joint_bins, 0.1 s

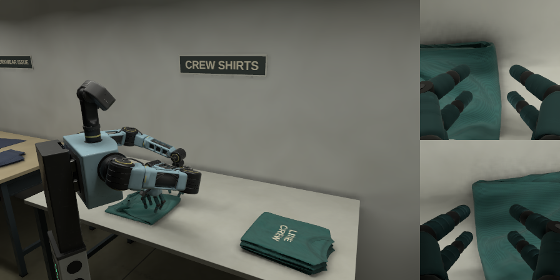R joints 72 14 -97 109 71 -79 -16, 312 53 89, -4 11 -99, -39 91 11, 44, tips 18 -30 131, 19 30 131, -19 30 131, -19 -30 131. L joints 83 28 -102 85 -96 81 -8, 491 126 88, -5 10 -99, 39 -92 -11, 44, tips 19 30 131, 19 -31 131, -19 -30 131, -19 30 131. Torso joints 743. Base. Camera -249 -1229 865, 56 77 -30, 81 -59 -2

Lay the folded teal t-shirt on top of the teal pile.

128 128 128 128 128 128 128 100 128 128 128 128 128 128 128 128 128 128 128 128 128 128 128 127 129 128 128 102 128 128 128 128 128 128 128 128 128 128 128 128 128 128 128 128
